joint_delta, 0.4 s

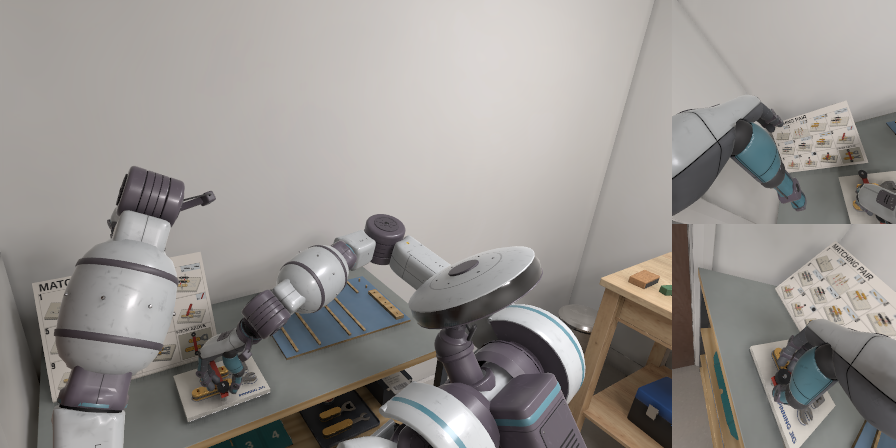R joints 140 8 -93 108 66 -76 79, 622 269 74, 1 -2 -100, 89 45 0, 35, tips 22 30 153, 34 86 154, 9 86 154. L joints 145 68 -54 106 82 -96 38, 660 397 449, 24 -8 -97, -97 -4 -24, 119, tips 22 14 152, 30 -130 154, 6 -130 154. Torso joints 272. Base. Camera -164 690 884, 64 -65 -40, -70 -71 3

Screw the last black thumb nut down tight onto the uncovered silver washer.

R447560537468643685019499t500500500i500500500m500500500 L501500500499500499499500 T499 B500500500
